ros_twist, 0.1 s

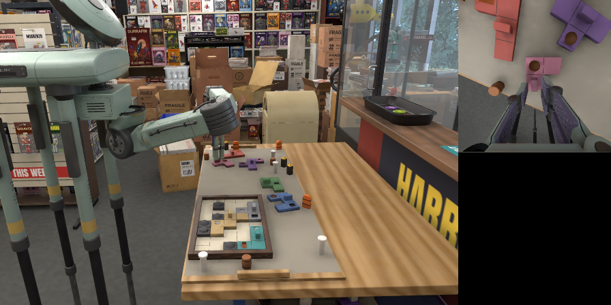R 516 219 58, 0 0 -100, 47 -88 0, 24. Base. Camera 565 -1132 550, 0 94 -34, 100 -1 -2

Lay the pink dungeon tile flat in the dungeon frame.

twist: {linear: {x: -0.006, y: -0.002, z: -0.023}, angular: {x: 0.00, y: 0.00, z: 0.00}}
gripper: {position: 0.000}
cmd_vel: {linear: {x: 0.000, y: 0.000}, angular: {z: 0.00}}
